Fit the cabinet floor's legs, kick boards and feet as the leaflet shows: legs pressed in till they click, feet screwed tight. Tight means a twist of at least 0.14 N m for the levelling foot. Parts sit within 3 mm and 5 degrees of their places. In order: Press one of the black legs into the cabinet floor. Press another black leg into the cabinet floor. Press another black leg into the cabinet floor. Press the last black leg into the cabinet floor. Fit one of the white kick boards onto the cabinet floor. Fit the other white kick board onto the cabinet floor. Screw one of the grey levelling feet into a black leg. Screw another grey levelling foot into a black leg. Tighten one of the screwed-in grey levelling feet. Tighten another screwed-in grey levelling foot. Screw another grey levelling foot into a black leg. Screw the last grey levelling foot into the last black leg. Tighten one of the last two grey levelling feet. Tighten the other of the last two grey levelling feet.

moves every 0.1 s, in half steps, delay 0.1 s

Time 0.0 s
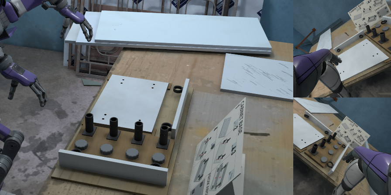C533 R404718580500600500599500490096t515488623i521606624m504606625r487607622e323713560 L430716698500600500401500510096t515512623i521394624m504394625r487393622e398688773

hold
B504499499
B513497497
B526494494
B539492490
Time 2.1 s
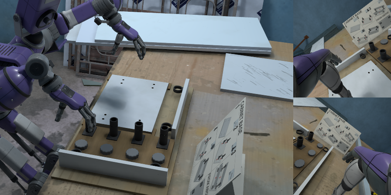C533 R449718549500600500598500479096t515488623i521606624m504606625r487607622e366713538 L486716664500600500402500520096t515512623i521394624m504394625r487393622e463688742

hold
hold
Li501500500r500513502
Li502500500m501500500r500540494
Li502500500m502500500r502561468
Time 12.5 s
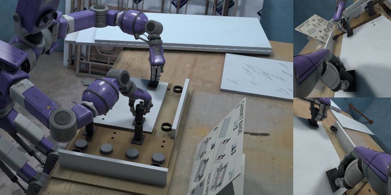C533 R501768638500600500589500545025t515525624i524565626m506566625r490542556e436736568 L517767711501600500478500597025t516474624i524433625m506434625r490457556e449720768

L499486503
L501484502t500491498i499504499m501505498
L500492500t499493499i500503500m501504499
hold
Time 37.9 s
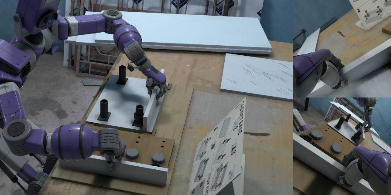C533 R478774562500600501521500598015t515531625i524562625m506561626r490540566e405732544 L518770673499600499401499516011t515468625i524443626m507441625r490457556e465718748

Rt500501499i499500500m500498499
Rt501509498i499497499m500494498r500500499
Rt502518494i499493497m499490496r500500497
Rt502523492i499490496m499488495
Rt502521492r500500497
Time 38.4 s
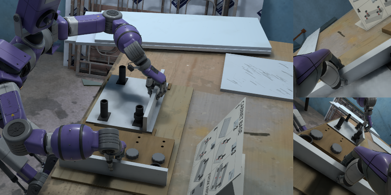C533 R478774562500600500521500598013t515533624i524561625m507560626r490540565e405732544 L518770673499600499401499516011t515468625i524443626m507441625r490457556e465718748

Rr500500497
R500496500 L500502500t504483495i498513495m499506498
R499472503i498490497r500500497 Lt501494498i499505498m500502499
R499444510500504500500 L500500500t500501500i500499500m500499500
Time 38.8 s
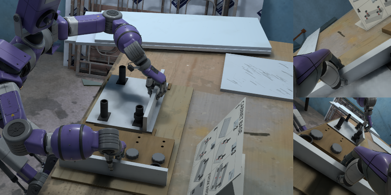C533 R478773562500600500521500598011t515534624i524560625m506560626r490540561e405731544 L518770673499600499401499516012t515469625i524443626m506441625r490457556e465718748

R498432530500512500500r500501497 Lt500501500i499498500
R496432553500520500500 L500494500t500501500i499498500m500498500
R495444573500528500500e476482489 L499464503t500502500i500498500m500497500
R495460584500532500500r500501498e480486491 L499434506499504498500t500505500i500494500m500494500r500501501
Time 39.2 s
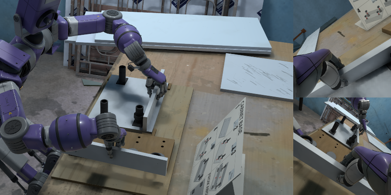C533 R478761568500600500529500596011t515534624i524560625m506560626r490541558e403728543 L518769673499600499401499516016t514471625i524440626m506440626r490457556e465718748

R493468588500534500500e487490494 L495430522499516498500t501509500i500488500m500490500r500501505
R493470588502532499500e492488495 L493446540500528500500t501512499i500484499m500486499r500503507
R493470593502534499500 L494462549500536500500t501515499i500483499m500484500r500502507
R492472591500534500500 L492478550500538500500t500516499i500483499m500483500r500501505
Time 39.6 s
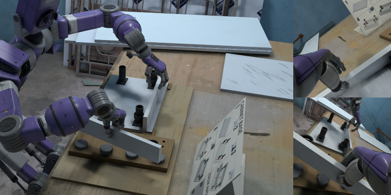C533 R477754587500600499551500586011t515534624i524560625m506560626r490542556e400725541 L517756678500600499404500528035t515479625i524429626m506429625r490458561e461712754

R491472589502532499500 L492486550500536500500t500511500i500488500m500488500
R489472590503534501500 L492486550500536500500m500493500
R489474590503534501500 L493488552500538500500r500500501
R490476592502534499500 L493486552500538500500
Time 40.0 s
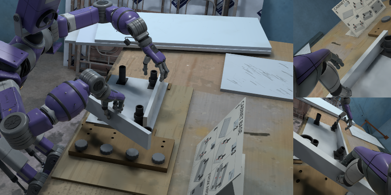C533 R474748607500600500571500570011t515534624i524560625m506560626r490542556e406724543 L515752688500600500415500553067t515494624i524412625m507413625r490459565e453712764

R489482590500534500500 L492488550500536500500
R488488591501534502500 L492486553500538500500
R488492591503532501500e581486555 L492488553500538500500
R487496594502532499500e586482571 L492486550500536500500
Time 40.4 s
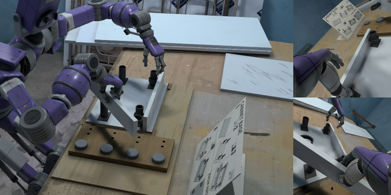C533 R472745627500600500587500550011t515534624i524560625m506560626r490542556e421723551 L513749700500600500434500575068t515495624i524412625m507412625r490460566e446713770

R486498592500534500500t501520493r500501500e588482581 L492486550500536500500
R484498594500534500500e587480598 L493486552500538500500
R482498593501534494500e576462599 L492488550501538502500
R483496595503534491500e564434606 L492486550502538499500
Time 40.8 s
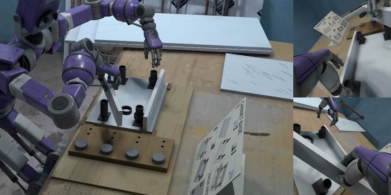C533 R469744647500600500596500527011t515533624i524560625m506560626r490543556e440719568 L512746711500600499457501590068t515495624i524412625m507412625r490460566e443713773

R480496591502532489500e549410609 L491488549502536499500
R480498594501534490500e538402625 L492488546500534500500e503498498
R482498590501534490500e520404635 L496492527500520500500e506494498
R481500589500532488500e504412638 L499498510
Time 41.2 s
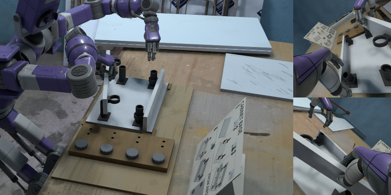C533 R465744668508600500600492502012t515533624i524560625m506560626r490543556e451702593 L510743722500600499483501599068t515495624i524412625m507412625r490460566e443713773

R482504571500526488500e492434620
R486508552498520489500e485454595
R494504528500512493500e490478551
Re496494517
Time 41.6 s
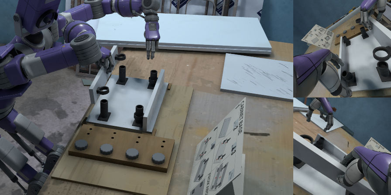C533 R462746683516599496597484482012t515533624i524560625m506560626r490543556e450687619 L510743723500600499486501599068t515495624i524412625m507412625r490460566e443712773

hold
hold
R500518500501498497500
R499538498500496496500
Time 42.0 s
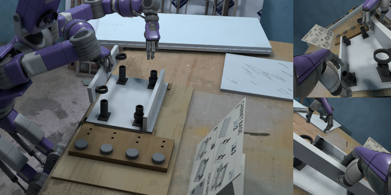C533 R462746684517598496596483480011t515533624i524560625m506560626r490543556e450686621 L510743723500600500486500599068t515495624i524412625m507412625r490460566e443712773

R499546498
R500542500e510532505
R500528500e510532501
R500514500e508526497
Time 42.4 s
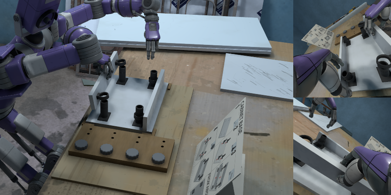C533 R462755684519598496596481481012t515533624i524560625m506560626r490543556e452692623 L510743723500600500486500599068t515495624i524412625m507412625r490460566e443712773

R500508500e504516500
R500506500e503510498
R503502498e502508496
R506500498e505516492
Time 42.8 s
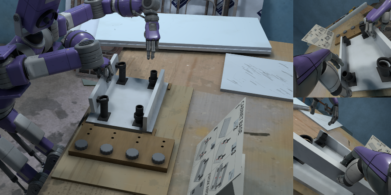C533 R462758684519598497596481481011t515533624i524560625m506560626r490543556e453696623 L510743723500600500486501599068t515495624i524412625m507412625r490460566e443712773

R506500498e504520495
R506500498501500502500e505520490
R506496498504500509500
R506496498506500520500
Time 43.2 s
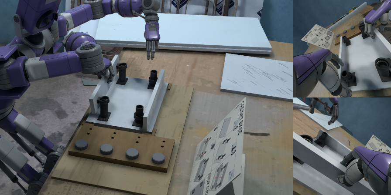C533 R463759684518598497596481481011t515533624i524560625m506559626r490543556e454700621 L510743723500600500486500599068t515495624i524412625m507412625r490460566e443712773

R506502498505500523500
R504504500505500518500
R500508500502500511500
R498510501
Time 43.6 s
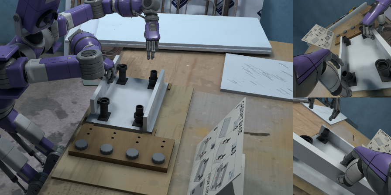C533 R464759684504600500598496481011t515533624i524560625m506559626r490543556e455703616 L510743723500600500486500599068t515495624i524412625m507412625r490460566e443712773

hold
R500500500
hold
Rt500521493i498490496
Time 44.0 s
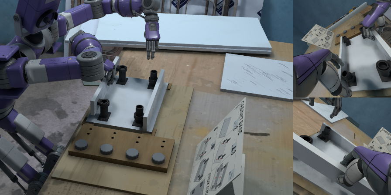C533 R463761684502600500598498481011t515533624i524560625m506559626r490543556e455704616 L510743723500600500486500599068t515495624i524412625m507412625r490460566e443712773

R500500500
R500508500
R499520498
R499528498
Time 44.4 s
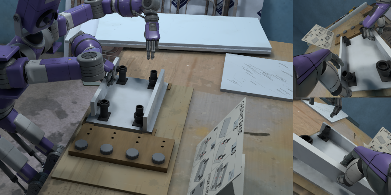C533 R463762684502600500598498481011t514533625i523560625m506559626r490543556e455704616 L510743723500600500486500599068t515495624i524412625m507412625r490460566e443712773

R500530500
R500528500e503536501
R500520500e502536499
R500508500
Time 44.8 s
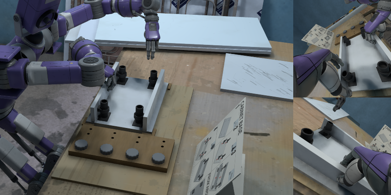C533 R463769684502600500598498481012t514533625i523559625m506559625r490543556e455710616 L510743723500600500486500599068t515495624i524412625m507412625r490460566e443712773

hold
hold
hold
R500502500t500516495i499493498m500492497
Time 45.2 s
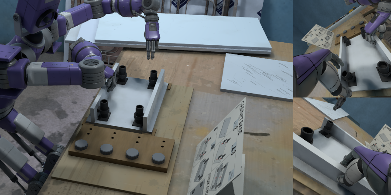C533 R463769684503600500598498481011t514533625i523559625m506559625r490543556e455712616 L510743723500600500486500599068t515495624i524412625m507412625r490460566e443712773

Rt500506498i500498499m500497499
Rt500499500i500501500m500501500
Rt500499500i500501500m500501500
Rt500498500i500502500m500502500
Rt500498500i500502500m500502500
Rt500494500i500506500m500506500r500499502
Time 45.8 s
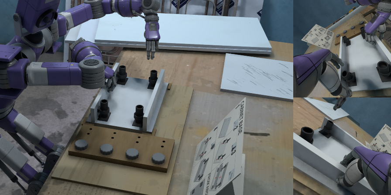C533 R463770684503600500598498481016t514530625i523561625m506561626r490543556e455712616 L510743723500600500486500599068t515495624i524412625m507412625r490460566e443712773

Rt500490499i500511500m500511499r500499505
Rt501487499i500515500m500515499r500497506
Rt501484500i500518500m500517500r500498506
Rt500484500i500517500m500516500r500499505
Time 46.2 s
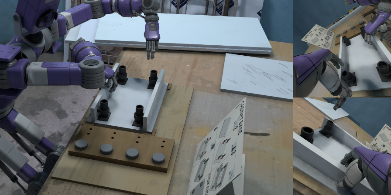C533 R463770684502600500598498481041t515519624i523575625m506575625r490541561e455712616 L510743723500600500486500599068t515495624i524412625m507412625r490460566e443712773

Rt500489500i500510500
Rr500500502
hold
Rr500500501
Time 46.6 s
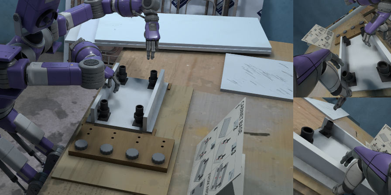C533 R463770684502600500598498481066t515506624i523588625m506588625r490540565e455712616 L510743723500600500486500599068t515495624i524412625m507412625r490460566e443712773

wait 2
R500498500
R500492500
R499466498
R503438493500498500500
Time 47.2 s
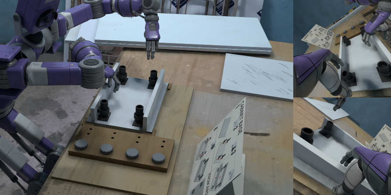C533 R463768684502600500598498481067t515505624i523588625m506588625r490540566e455712616 L510743723500600500486500599068t515495624i524412625m507412625r490460566e443712773

R519434466500492500500e495454448
R532448436500482500500e487440411 L498500494
R543466415500476500500e475456385 L491504468
R548482409500474500500 L483508437
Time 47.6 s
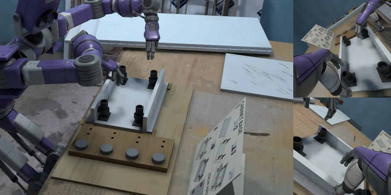C533 R468755674503600501599497490067t515505624i523588625m506588625r490540566e454702605 L509743722500600499486501599068t515495624i524412625m507412625r490460566e443712773

R551492405500474500500 L476510415
R551496403498474501500 L473510403
R549500406498474501500 L471510400500500500500
R549500406500474500500 L469512401e526498478
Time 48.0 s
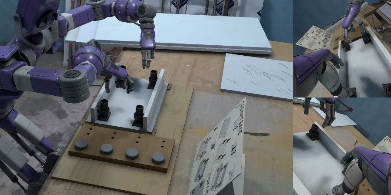C533 R479754654502600501599498510067t515505624i523588625m506588625r490540566e445702578 L504745703500600500486500599068t515495624i524412625m507412625r490460566e446713771

R551500403500472500500 L470512398e533496469
R550500404500472500500 L471510400e537500464
R551500405500474500500 L471512400e537500462
R550504404498474501500 L468514399e540498455
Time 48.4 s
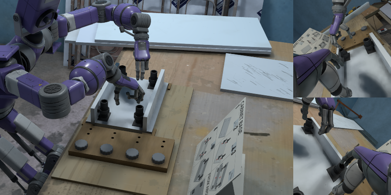C533 R490754633501600501595498531067t515505624i523588625m506588625r490540566e432705560 L498748681500600500486500599068t515495624i524412625m507412625r490460566e453713764

R549502406498474501500 L471508400e542492447
R551510405500472500500 L471512400
R550518408500472500500 L472512401
R548526409499474498500 L471512400
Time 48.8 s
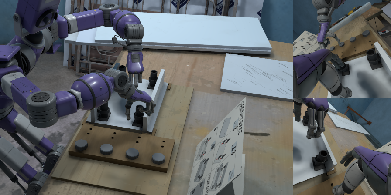C533 R501755612500600501587499549067t515505624i523588625m506588625r490540566e423709552 L491750658500600500486500599068t515495624i524412625m507412625r490460566e462712753

R547530410499474498500 L471512400e536494427
R547534410497472499500 L471512400e533490419
R547536410497472499500 L472512401
R548534412497474499500 L470518403
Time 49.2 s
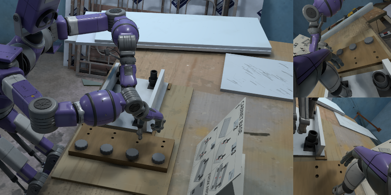C533 R512762593500600501575500566067t515505624i523588625m506588625r490540566e424715552 L485753636500600500486500599068t515495624i524412625m507412625r490460566e471711736

R541528423497478499500 L472524401
R531524442497482499500 L471530404e513508406
R517514468499490498500 L472532406e506508410
L471532404e501512409
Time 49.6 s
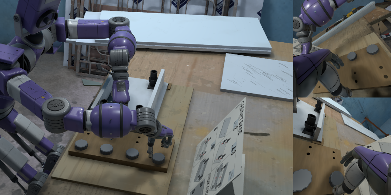C533 R520768578500600501565500576067t515505624i523588625m506588625r490540566e433720560 L479759615500600501486499599068t515495624i524412625m507412625r490460566e475712716

L470534403e494516406
R499500498498500501500 L472534406e488518408
L477530420e485516422
L481524438e485512440
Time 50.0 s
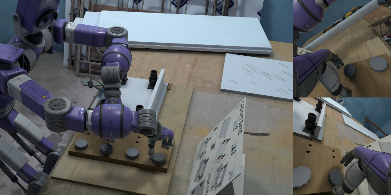C533 R520768577500600500564500577067t515505624i523588625m506588625r490540566e434720562 L472766592500600500486500599068t515495624i524412625m507412625r490460566e473716691

L492512465
hold
hold
hold
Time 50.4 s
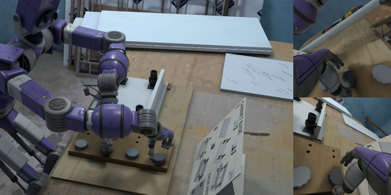C533 R520768578500600500564500577067t515505624i523588625m506588625r490540566e434720562 L471768588500600500486500599068t515495624i524412625m507412625r490460566e472717687

R500514500t500504500i500497500m500497500 L500516500t500497500i500502500m500503500
R501530502t500506500i500495500m500495500 L500532500t500494500i500505500m500505500
R501536502t500506500i500495500m500495500 L500536500m500505500
R501532502t500505500i500495500m500495500 L498532501t500495500i500505500m500505500
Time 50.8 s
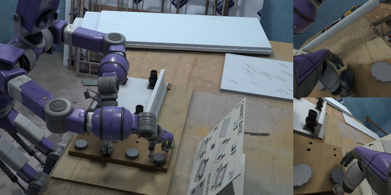C533 R520772578500600500564500577060t515509624i523584625m506585625r490540566e434722562 L471772588500600500486500599061t515491624i524415625m506415625r490460566e472719687

R500518500t500505500i500495500m500495500 L500518500t500495500i500505500m500505500
R500506500t500504500i500495500m500495500 L500508500i500505500m500505500
Rt500504500i500495500m500495500 Lt500496500i500505500m500505500
Rt500504500i500495500m500495500 Lt500496500i500505500m500505500
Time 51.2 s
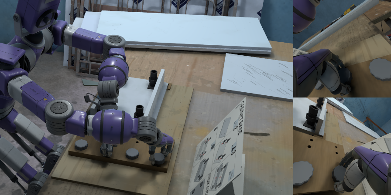C533 R520776578500600500564500577048t515515624i523578625m506578625r490540566e434724562 L471776588500600500486500599049t515485624i524422625m506422625r490460566e472721687

Rt500504500i500495500m500495500 Lt500496500i500505500m500505500
Rt500499500i501500500m500495500 Lt500496500i500505500m500505500
Rt500504500i500499500m500499500 Lt500498500i500501500m500501500
Rt501511499i500496500m500497499r500500497 Lt500490498i500504499m500504498r500500498
Rt501519497i499492499m500494498 Lt501484497i499507498m500507497r500500497
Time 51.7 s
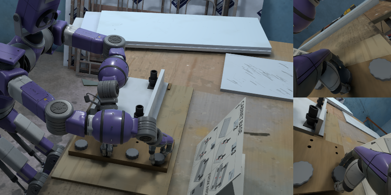C533 R520776578500600500564500577044t515516624i524575625m506575626r490540566e434724562 L471776588500600500486500599044t515484625i524425626m506425626r490460566e472721687

Rm500493498r500500497 Lt501482497i499508499m500508498
R500494500t501518496i499490498m500490497r500500497 L501494502500498500500t501482497i499509499m500509498r500500497
R499466503i499489498r500500497 L502466503500490500500r500500497
R499440506500498500500t501517497r500500497 L504438509500480500500i499510498
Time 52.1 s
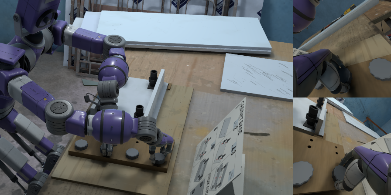C533 R520775578500600500564500577042t515518624i524575626m506575625r490540562e434724562 L471776588500600500485500599042t515482624i524425626m507425625r490460563e472721687

R498454504t501518497i499490498r500500497 L514436541500474500500r500500497e512452537
R498482501e498486497 L526446574500470500500
Rr500501497 L534462590501470502500t502483497r500499497
L538466595501470502500
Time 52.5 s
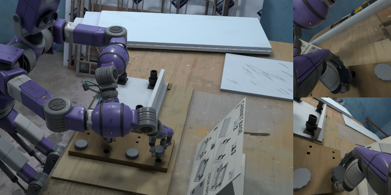C533 R520767578500600500563500577041t515518624i524574625m507574625r490540559e434720561 L474763597500600500468501595041t515482624i524426625m507426625r490459559e474712695

L535470599500470500500
R497496507r500501499 L536472596502470499500r500499498e498476585
R488480541 L537476598503470501500e493478581
R477462575500498500500 L537480598501470502500e488486581
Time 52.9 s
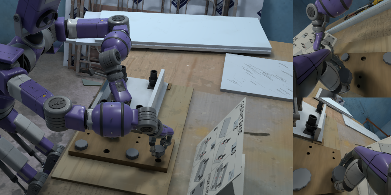C533 R520766579500600500563500577041t515518624i524574625m507574625r490542556e434719561 L482756618501600499447501585041t515482624i524426625m507426625r490458557e475708714

R471458595 L537484602501470502500e483490587
R470458601500498500500 L537486602500470500500
R470464601 L539492601502470499500
R470466601502498499500 L538494599503470501500
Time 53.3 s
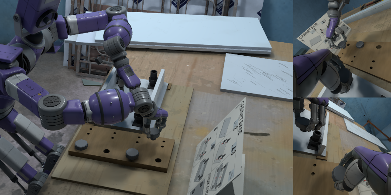C533 R514758598500600499562500578041t515518624i524574625m507574625r490542556e431715558 L490752639500600499429501570041t515482624i524426625m507426625r490458556e471706733

R469466603502496499500e509474511 L536492600501470502500e470496574
R469470603 L536492600500470500500e464498569
R469474603501498502500 L537492602502470499500e461498565
R471482595501498502500 L538492599503472501500e460500559
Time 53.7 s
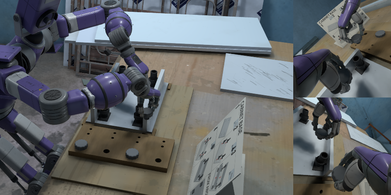C533 R506751623500600500561500579041t515518624i524574625m507574625r490542556e434709561 L499751664500600499413501550041t515482624i524426625m507426625r490458556e461706753

R476496577 L537490598501472502500e459502555
R481512555 L538494599500470500500e459504550
R491512527 L538492599500470500500
R498504508500498500500 L538490599502470499500
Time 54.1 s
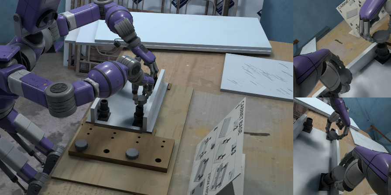C533 R502750637500600500561500580041t515518624i524574625m507574625r490542556e436707564 L506749683500600500405500532041t515482624i524426625m507426625r490458556e455707762

L538492599502470499500
L535496591500472500500
L527508575500478500500
L518518553502484499500
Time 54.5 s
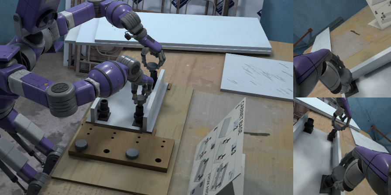C533 R501750638500600500560500580041t515518624i524574625m507574625r490542556e437707565 L515748707500600499400500509041t515482624i524426625m507426625r490458556e445709771

L510516527
hold
L500500500500498500500
hold
